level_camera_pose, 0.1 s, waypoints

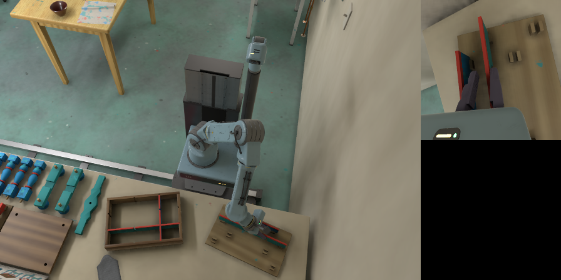R 248 1501 468, 64 70 -30, -42 0 -91, 22. Base. Camera 1554, 1 85 53, 100 -1 0
R562875367564570470458500409022 B500500500

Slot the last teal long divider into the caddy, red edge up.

B500499500
